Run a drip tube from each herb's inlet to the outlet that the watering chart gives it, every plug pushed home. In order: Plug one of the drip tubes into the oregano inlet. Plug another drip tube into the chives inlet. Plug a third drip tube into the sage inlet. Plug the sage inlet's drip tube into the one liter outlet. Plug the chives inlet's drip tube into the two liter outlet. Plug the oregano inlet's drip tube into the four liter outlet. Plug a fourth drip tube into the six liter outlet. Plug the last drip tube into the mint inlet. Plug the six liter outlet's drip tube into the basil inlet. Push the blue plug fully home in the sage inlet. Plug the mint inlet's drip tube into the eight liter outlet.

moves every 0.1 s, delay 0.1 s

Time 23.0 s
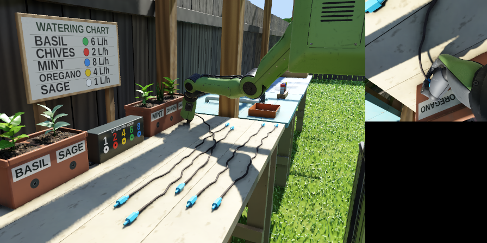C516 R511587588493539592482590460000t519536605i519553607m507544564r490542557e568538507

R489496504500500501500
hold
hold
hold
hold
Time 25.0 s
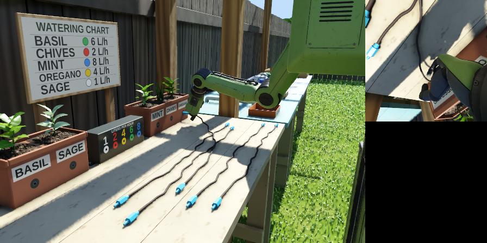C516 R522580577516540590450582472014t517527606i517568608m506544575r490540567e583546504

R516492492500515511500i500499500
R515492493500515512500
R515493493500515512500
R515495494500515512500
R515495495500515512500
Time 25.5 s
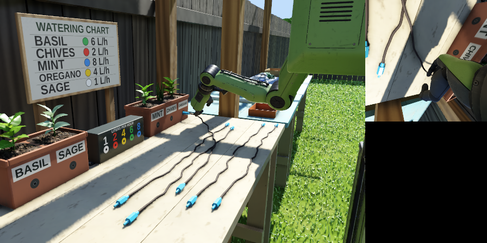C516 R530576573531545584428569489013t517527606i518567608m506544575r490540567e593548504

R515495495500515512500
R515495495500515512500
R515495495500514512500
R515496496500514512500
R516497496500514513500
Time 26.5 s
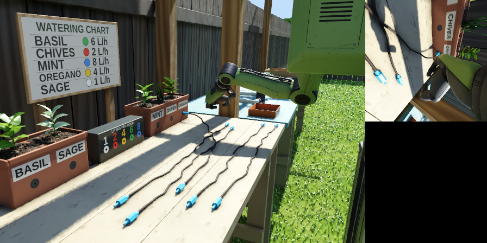C516 R547573568544564563410529534013t517527606i517567608m506544575r490540567e614544508

R517507499500512514500
R515510499499510514500
R511513500499507512500
R507513500498504509500
R504509500499502505500
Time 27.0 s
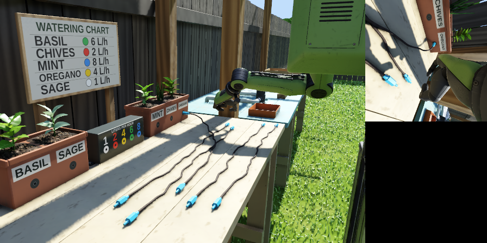C516 R555578567538575555413508549013t517527606i518567608m506544575r490540567e628538510

hold
hold
R499500499500500500500
R499502500
R500513501498501500500
R500524501496501501500
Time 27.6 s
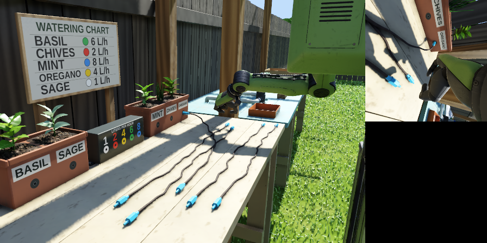C516 R555580567536576554414506550013t517527606i517567608m506544575r490540567e629538509

R500528501496501501500
R500525501497500501500
R500520500497500501500
R500515499t500503500i500497500
R500510499499500500500t500504498i500495498m500500499r500500499
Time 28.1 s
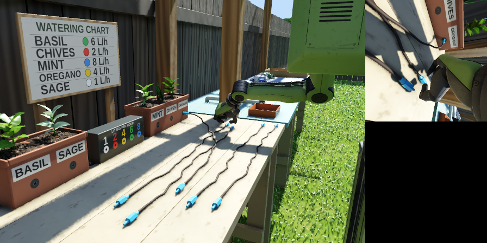C516 R555593567536580548414508551013t517527606i517567608m506544575r490540567e627542505

R500506500499500500500t500502500i500498500
R501504500t500504498i501495498m500500499r500500499
Rt501509497i502491497m500500497r500500497
Rt501511495i502489495m500500497
Rt501510496i501490496m500500497r500500497
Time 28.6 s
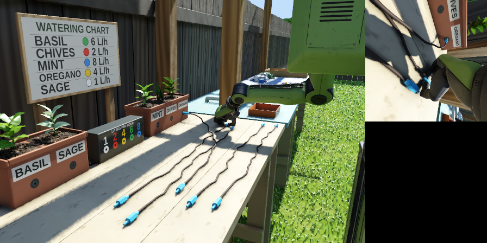C516 R555595567535581547414508550004t518533604i518561605m506543573r490540565e626543504

Rt502518491i503484492m500500497r500500497
R501501500500500498500t503520488i504481489m500500497
R499495499501499495500t503522486i505479487m500500497r500500497
R496488499501497492500i505478486m500500497
R492479498502494489500i504480487m500500497r500501497
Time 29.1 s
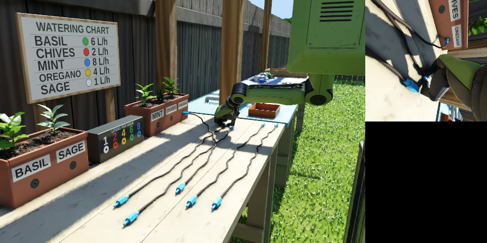C516 R555595567537580548414510550001t519535606i518559606m506544568r490540560e625544504

R490476496502492487500t500518488i503483490m500500497r500501497
R488477495502489486500t499514491i503487493m500500497
R487481494501488486500t498510493i501490495r500501498
R486486494500487486500m500501498
R486488494500487487500m500502499r500502499
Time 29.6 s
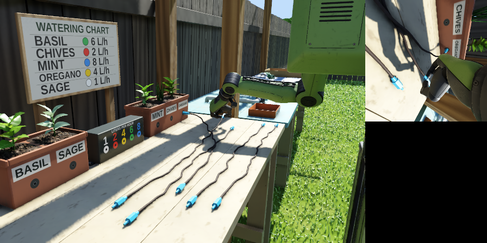C516 R550584565546568557411529536001t519535606i518559607m506544563r490541556e617546505

R485490494500486487500
R485491494499486487500
R485493493499486488500
R485494493499485488500
R485496493499485488500
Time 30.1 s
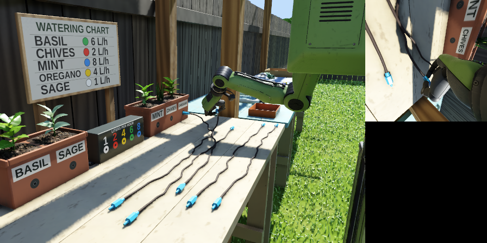C516 R542578563545558568414550513002t517535606i518559607m506546562r490543555e606549503

R484496494498485489500
R484497494498485489500
R484498493498485489500
R484499493498485489500
R484500494498485490500
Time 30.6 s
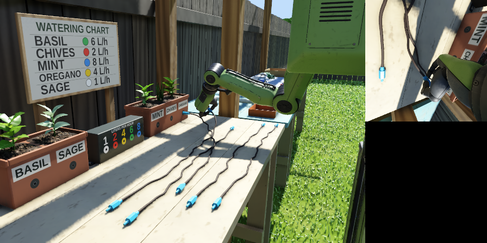C516 R534576560535552578426567489002t517535606i518559607m506546562r490543555e596551500

R483501494497484490500
R483501494497484490500
R483502494497484490500
R482502494497484490500t501512493i502488493m500500501
R481504494496484491500t501510494i502489494
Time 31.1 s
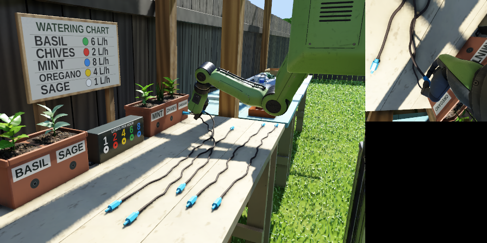C516 R524577557522550584447578467002t517535606i518559607m506546562r490543555e586551497

R481505495496484491500t501512493i502488493
R480507496496485491500t501510494i502490494
R479509497496486492500
R480511499496489494500
R483511501496491495500
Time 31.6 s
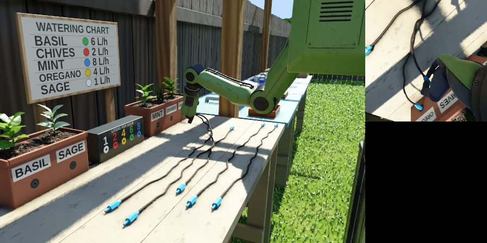C516 R513580555506554584472582450002t518535606i518559607m506546563r490543555e575549495

R489507501
hold
hold
hold
R500500499
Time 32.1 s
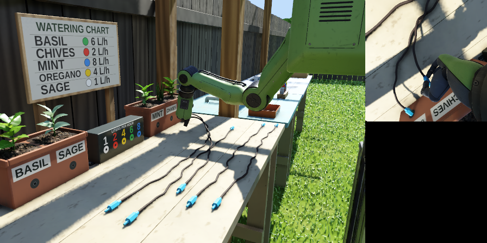C516 R508583556502557582480581445002t518535606i518559607m506546563r490543555e569547495

hold
hold
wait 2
R497503501502496502500
R494506502505493504500
R491507503506491505500
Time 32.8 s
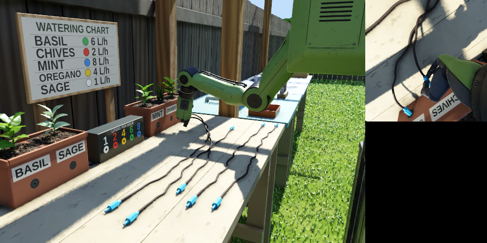C516 R507584556498555584480582446002t518535606i518559607m506546563r490543555e570547495

R489506503506491506500
R489505503505492505500
R490504503505494504500
R491502504504495503500
R492502503503496502500
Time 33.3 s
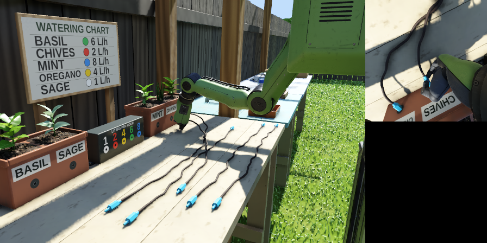C516 R502586558483546587480585451002t518535606i518559607m506546563r490543555e573550493

R494500502
hold
R499500499500500501500
R500500499
R501500500500500500500
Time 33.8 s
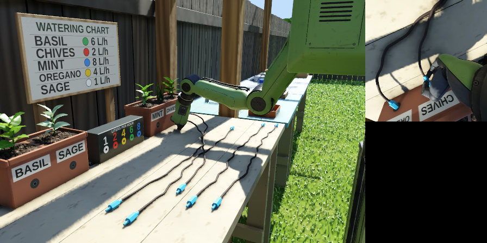C516 R500587559479544587479585452002t518535606i518559607m506546563r490543555e573550493

hold
R500500500
R498500500
R494500502500499501500
R492500504
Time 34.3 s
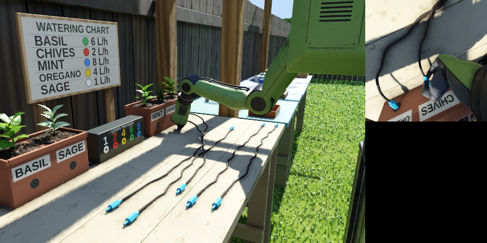C516 R499587559479544587479585452002t518535606i518559607m506546563r490543555e573550493

R492500504
R493499502
R495499502
R496499502
R496500502
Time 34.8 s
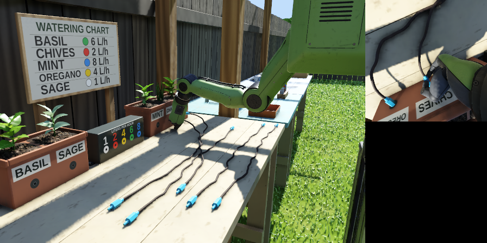C516 R496586560478544587479585452002t518535606i518559607m506546563r490543555e569548493

R496500502t501513493i503487492
R495500502t500515492i503485491
R495499502t501518490i504483489
R495499502t501520488i504481487
R497500502500500500500t501522486i504480486
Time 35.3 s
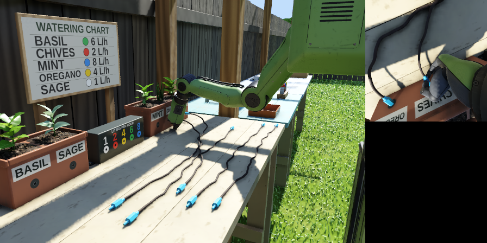C516 R495586561478544587479585452002t519535606i518559607m506546563r490543555e568547494

Rt502523485i505479485
hold
hold
R498500501t500517490i503484490
R499500500t500505498i501495498
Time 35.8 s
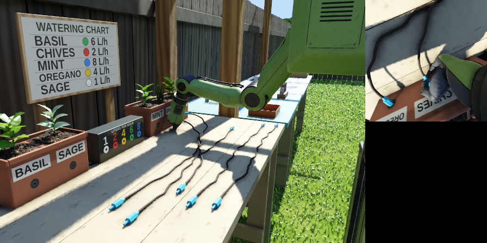C516 R495587561478544587479585452002t519535606i518559607m506546563r490543555e568547494

Rt500499500i500501500
Rt499497500i499502500
Rt500496500i500504500
R501501500i500503500
R504501499498503499500t500499500i500502500m500499502r500499502
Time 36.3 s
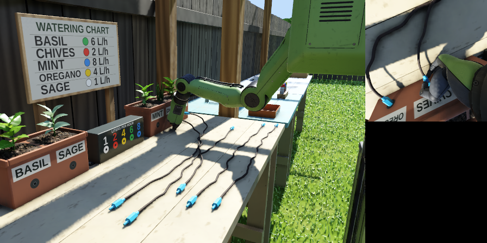C516 R494587561478544587479585452007t519531606i519561607m506546563r490543555e568547494

R507501499496506498500t499504500i500497501m500498512r500497511
R508500498496507498500t499505500m500498511
R509500498496507499500t499504500i500496501
R506500498497505499500t499498500i500495500
Ri500495500
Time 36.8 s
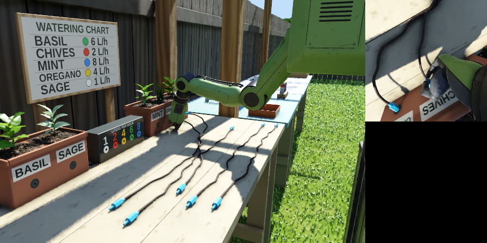C516 R498587560488550586476583449001t518535606i519558608m506543574r490540566e567546494

R498500500i501495500
R497500501t500499500i500499500
R498499501t500503499i500498498m500500499r500500499
R499499501t501506498i501497497m500500497r500500497
Rt501507497i501495496
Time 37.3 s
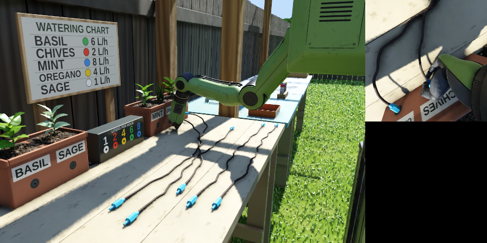C516 R498587560489550586476582448000t517533606i519554607m507543574r490540565e566546495

Rt500503498i500497498m500500497r500500497
Rt500502499i500497499m500500497r500500497
Rt500502500m500500497
R499500500i501496499m500500497r500500497
R499501500t500503499i501495498m500500497
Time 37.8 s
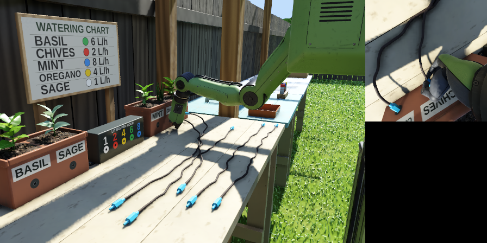C516 R498587560489550586476582448000t518535606i519554607m507543569r490540561e566546495

R498501501t500504498i501495498m500500497r500501497
R496501502t500505498i501495498m500500497
R494500503t500507497i501493497r500501498
R492499503m500501498r500501498
R491498503500500501500
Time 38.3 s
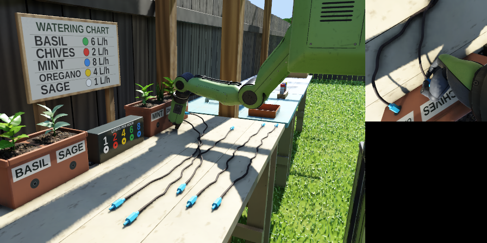C516 R497588561489551585476582448000t519536605i520552607m507543564r490542557e566545495

R490498504m500501499r500501499
hold
R490498504
hold
R491497504
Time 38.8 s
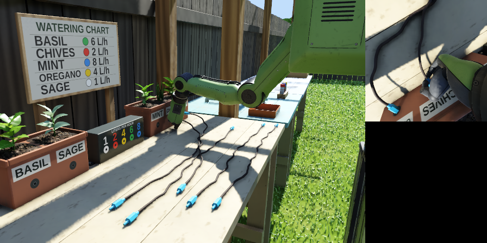C516 R497588561489551585476582448000t520536605i519552607m507545563r490543556e564544495

hold
R493498503500500500500t498506498i501496498m500500501r500500501
R495501501t498501500i500502500m500499505r500499504
R496502500t497497501i498509501m500501507r500497507
R497501501t497495502i498511502m500499509r500499506
R498501501500500499500t496495501i498510501m499500506r500499506
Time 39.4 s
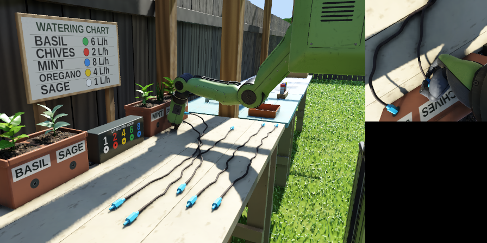C516 R496588560488551585476582448001t521534606i519555607m507544568r490541560e565545495

Rt495497500i499504500m499499504
R501501500
R506500500t498500499m500500501r500500501
R508499499501501500500t500500499i501495500
R509498499t501500500
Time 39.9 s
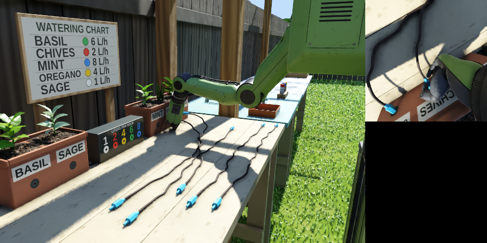C516 R496588560488551585477582448010t516529606i518564608m506543574r490540566e564545495

R507497499
Ri500495500
R500499501i500495500
R497500501i500495500
R496499501i501495500
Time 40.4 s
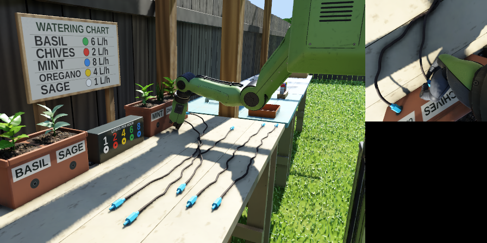C516 R499587560489550586476582449006t517529606i519556608m506544574r490540566e567546495

Rt500502499i500499499
Rt501505498i501497497m500500498r500500498
Rt501507498i501496496m500500497r500500497
Ri501495497m500500497r500500497
R499500499t500504499i501495498m500500497r500500497
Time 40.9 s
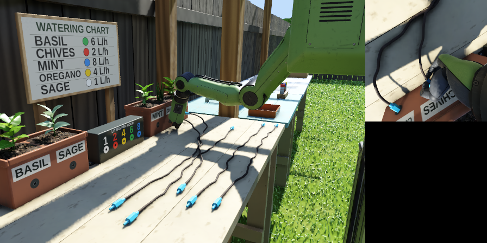C516 R498587560489550586476582448000t518533605i519553607m506544573r490540564e566546495

R499501498m500500497r500500497
R497502498t500503499m500500497r500500497
R496501499500500500500t500504499i501494498m500500497r500500497
R494500501i500493497m500500497r500501497
R493499502500500501500t499506497i500492496m500500497
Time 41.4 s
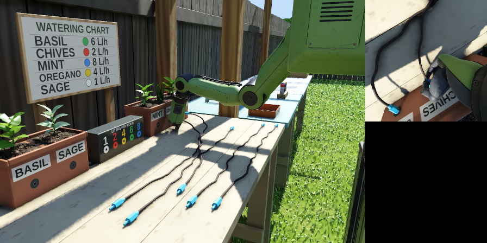C516 R497588560489551585476582448000t519535605i520552607m506544568r490540560e566545495

R491498503m500500497r500501498
R490497503r500501498
R489497504500500500500m500501498
R489497503
R490496503500500501500
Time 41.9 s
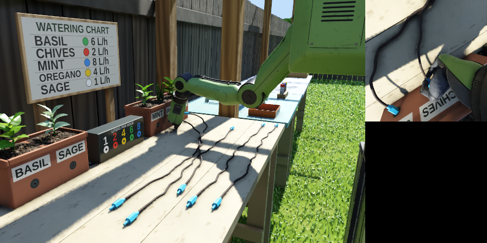C516 R497588560489551585476581447000t520535605i519551607m506544564r490542556e564544495

R490496503
hold
R490496504
hold
R491495505
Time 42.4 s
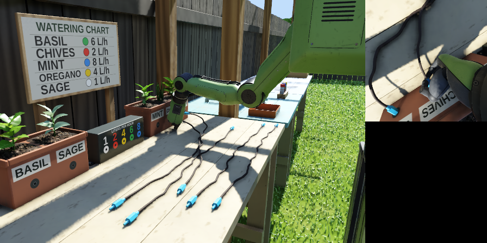C516 R497588560489552585476581447000t521535605i519551607m506545563r490542556e564544495

R491495506501500501500
R491495506
R492495507
hold
R491495506
hold
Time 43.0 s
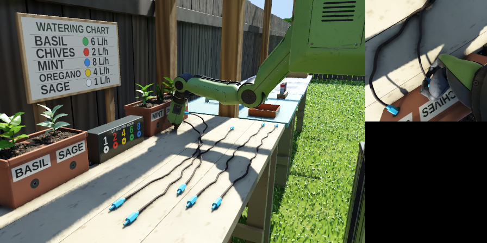C516 R497588560489552585476582447000t521536604i519551607m506545563r490542556e564544495

hold
R494498503500500500500t497505499i501494497r500501500
R497501501t497502500i500500499m500499503r500500503
R497502501t497497501i499508500m500499504r500498508
R497501501500500500500t497495502i498512501m500499509r500499507
Rt496495501i498512501m500500505r500499506
Ri499506501r500499504
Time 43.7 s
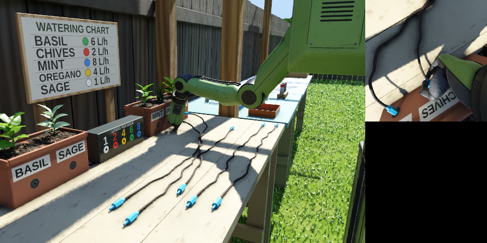C516 R497589560488551585476582447004t521532606i518558607m506543568r490541562e565545495

R502500500t496499500i499503500m500500502
R505499498t498500500i500497500m500500504
R507498498501501500500t500501499i501495500m500500503
R506497498t501501499
R504497499i500495500
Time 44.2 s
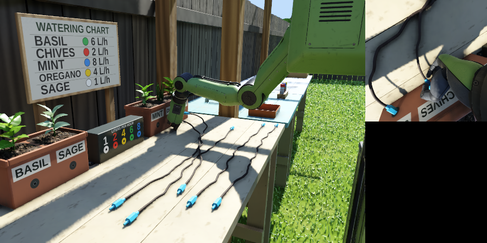C516 R497588559489551585476582448008t516529607i518561608m506543574r490540566e566546494

Ri500495500
R499500501i500495500
R497500501500500500500i501495500
Rt500501500i500499499
R498499500t501503499i501498498m500500499r500500499
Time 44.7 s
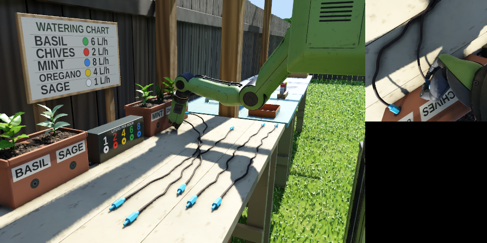C516 R498587559489551585476582448004t517530606i519554608m506543574r490540566e566546494

Rt501506498i501496497m500500497r500500497
hold
Rt500501499i500498498m500500497r500500497
Ri500497498m500500497r500500497
R499500500m500500497r500500497
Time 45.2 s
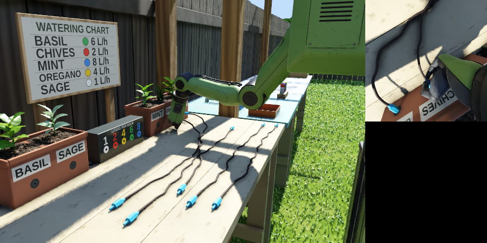C516 R497587560489551585476582448001t518533606i519555608m506544571r490540563e566546494

R499500501i500498499m500500497
R498499502i501497499m500500497r500501498
R497499503t500502499i501497498m500500497r500501498
R495498503i501496498r500501498
R493498503500500501500t499503499i500495498m500501498r500501498
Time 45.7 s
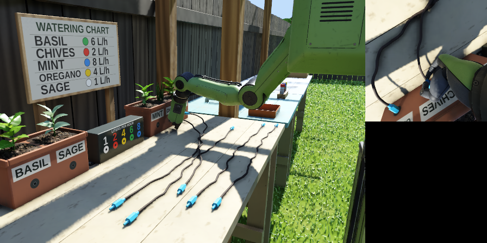C516 R497587560489551585476582448002t518532605i519554607m506544566r490541559e566545495

R491498504t499503499m500501498
R490497505t499503498r500501498
R490496505i501495498
R490496505t499503498r499501499
R490496505
